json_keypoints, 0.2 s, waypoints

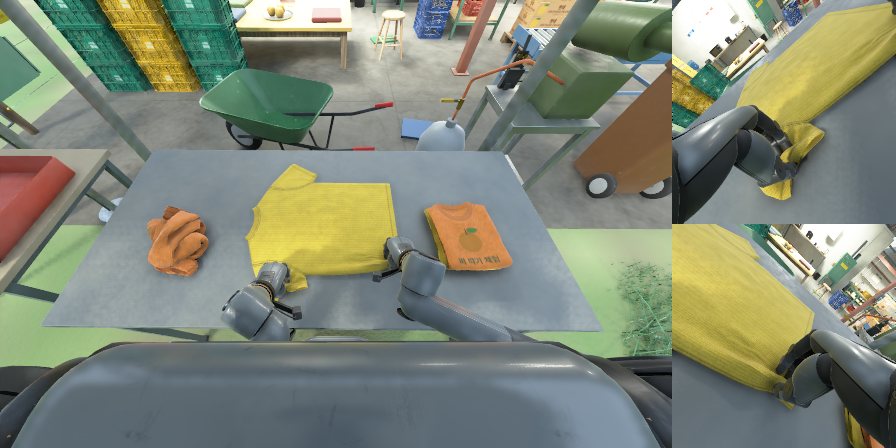R 383 -163 18, 1 0 -100, 100 -1 1, 12, tips 17 33 124, 25 62 124, 6 60 125, -14 58 121. L 306 148 18, 0 0 -100, -100 1 0, 18, tips 16 -28 124, 25 -62 125, 6 -63 125, -14 -63 121. Base. Head 0 58. Camera 118 0 649, 53 0 -85, 0 -100 0
{"right": {"points": [381.5, -162.5, 137.6, 366.7, -163.0, 17.4, 398.6, -163.3, 17.7], "thumb": [16.9, 32.9, 123.9], "index": [24.9, 62.3, 124.4], "middle": [5.6, 60.4, 124.6], "ring": [-13.6, 58.5, 121.3]}, "left": {"points": [306.1, 148.2, 138.0, 287.5, 148.4, 18.0, 325.3, 148.2, 18.1], "thumb": [16.4, -28.1, 123.9], "index": [24.8, -62.0, 125.0], "middle": [5.6, -62.9, 124.8], "ring": [-14.0, -62.6, 121.2]}, "base": [0.0, 0.0, 0.000], "head": [-0.001, 1.013]}

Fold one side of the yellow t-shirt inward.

{"right": {"points": [384.4, -163.6, 136.5, 373.4, -164.1, 16.4, 397.4, -164.3, 16.6], "thumb": [16.9, 37.8, 123.9], "index": [24.9, 58.4, 124.4], "middle": [5.6, 55.5, 124.6], "ring": [-12.6, 52.5, 121.3]}, "left": {"points": [309.2, 148.0, 136.0, 295.5, 148.2, 15.9, 323.3, 148.0, 16.0], "thumb": [16.8, -34.2, 123.9], "index": [23.8, -56.0, 125.0], "middle": [5.6, -58.0, 124.8], "ring": [-14.0, -56.6, 121.2]}, "head": [-0.004, 1.013]}
